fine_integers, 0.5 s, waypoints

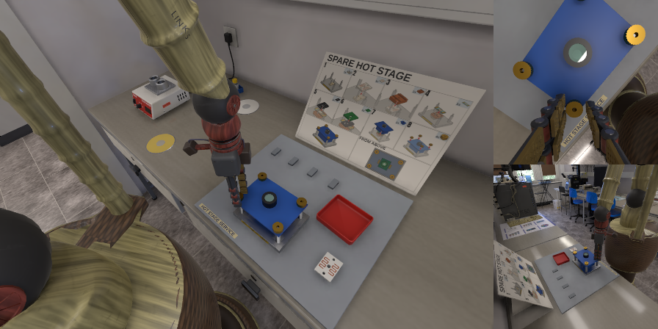R 168 336 112, 1 -1 -100, 19 -98 1, 31. Base. Camera 335 0 615, -25 64 -73, 96 25 -10
16842,33574,11248,31203,2920,99,3069,0,0,0

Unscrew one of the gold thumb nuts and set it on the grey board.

16833,33660,11310,30148,-8726,3,3072,13,-6,-1
